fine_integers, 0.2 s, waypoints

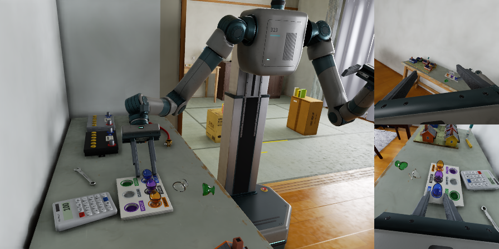R 436 -694 27, 72 0 -69, 0 -100 0, 42. L 568 0 328, 38 -92 -7, -83 -37 43, 128. Camera 1162 -811 443, -90 31 -32, 31 95 4
43560,-69417,2735,-28884,23,-12303,4197,56834,-8,32758,16544,-6443,11367,12800

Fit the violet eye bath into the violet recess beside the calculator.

43608,-69365,4167,-28902,-15,-12397,4197,56837,-51,32710,16526,-6446,11380,12800
